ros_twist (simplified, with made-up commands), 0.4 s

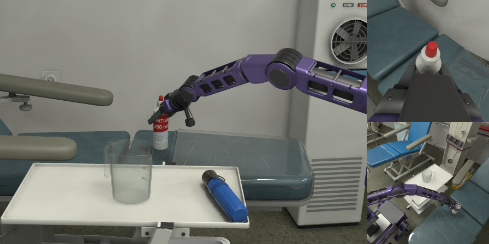R 603 -631 135, 37 -67 -64, -88 -48 0, 50. Camera 842 1350 825, -15 -93 -33, -99 16 2

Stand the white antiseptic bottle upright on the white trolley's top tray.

twist: {linear: {x: 0.020, y: 0.177, z: 0.128}, angular: {x: -0.02, y: 0.01, z: 0.33}}
gripper: {position: 0.043}
